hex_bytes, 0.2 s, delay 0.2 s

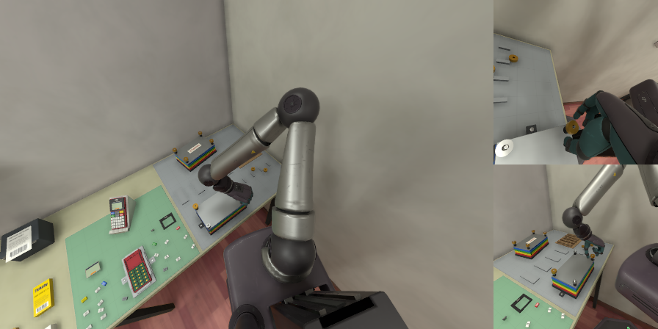R -17 684 328, 0 100 0, 100 0 -3, 22, tips 15 21 124, 15 72 126, 6 43 74, -10 40 66, -22 39 59. Base. Camera 1640, 0 80 61, 100 0 0

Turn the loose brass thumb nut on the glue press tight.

800800800800800800DA2800800800800800800800800800800800800800800800800800800
